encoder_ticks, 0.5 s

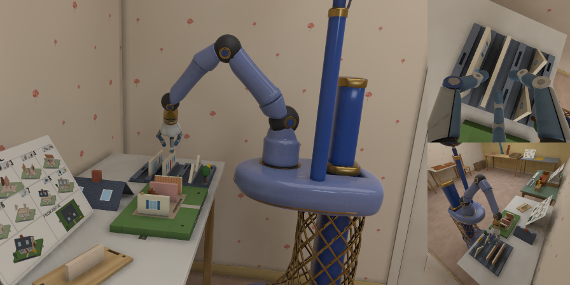R joints 157 -38 145 108 -18 32 -162, 535 -157 128, 12 -50 -86, -98 8 -18, 42, tips 0 -29 147, 25 14 147, -25 15 146. Torso joints 561. Base. Camera 157 1310 522, 12 -96 -24, -99 -14 5
3833,1618,3698,3272,1847,2407,203,42,0,-29,147,25,14,147,-25,15,146,561,0,0,2048

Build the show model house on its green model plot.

3881,1527,3715,3185,1865,2464,79,42,0,-29,147,25,14,147,-25,15,146,561,0,0,2048
